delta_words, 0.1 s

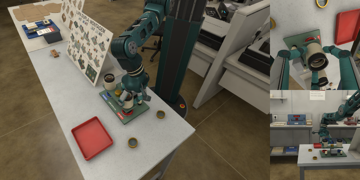R -26 485 406, -27 96 1, -96 -27 6, 50, tips 0 -33 152, 29 17 152, -29 16 152. Base. Camera 588, 1 73 69, 100 -1 0

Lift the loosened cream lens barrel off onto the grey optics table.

R left 1 up 1 away 1 ccw 29 close 15t500512496i483490494m516491494 B500500500
